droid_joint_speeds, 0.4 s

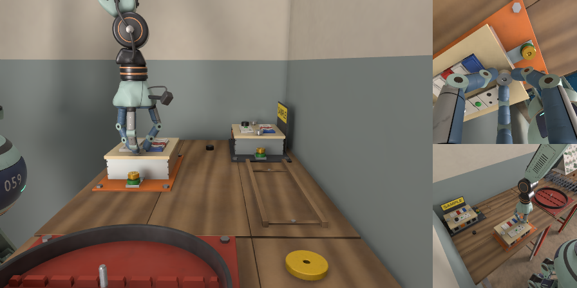R joints -4 18 131 -1 24 159, 343 29 84, -1 0 -100, -90 -44 0, 23, tips 0 -20 147, 16 9 146, -18 8 146. Torso joints 288. Base. Camera 464 -718 271, 8 97 -24, 100 -8 0

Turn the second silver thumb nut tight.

[0.00, -0.01, 0.01, 0.00, -0.01, -1.49, 0.79, 0.000, -0.006, 0.002, 0.007, 0.001, 0.000, -0.005, 0.006, 0.001, 0.000, 0.000, 0.000, 0.000]
